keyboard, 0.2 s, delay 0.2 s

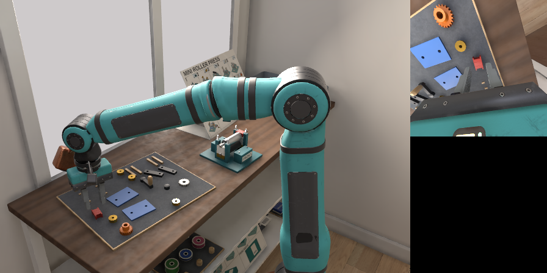R -307 680 858, 0 100 0, -82 1 -57, 33. Camera 740, 1 47 88, 100 -2 0

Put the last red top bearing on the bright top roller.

> f12
